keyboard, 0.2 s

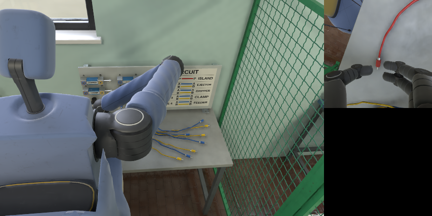R -226 1235 939, 12 99 7, -52 1 85, 23, tips 0 -24 159, 15 22 160, -15 22 160. Base. Camera 1289, 3 68 74, 100 -5 0

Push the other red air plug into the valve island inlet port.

> a1 f6
